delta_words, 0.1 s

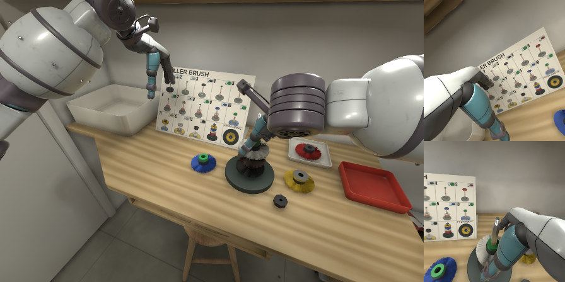R 135 317 416, -30 91 30, 70 0 71, 76, tips 22 -8 153, 21 123 155, 9 55 92. L -175 210 593, 0 100 0, -25 0 -97, 119, tips 22 14 152, 30 -130 154, 6 -130 154. Camera 1249, 0 60 80, 100 0 0

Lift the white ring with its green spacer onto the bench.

R down 15 tipaway 0 close 1t500500500i500500500m500500500 L right 0
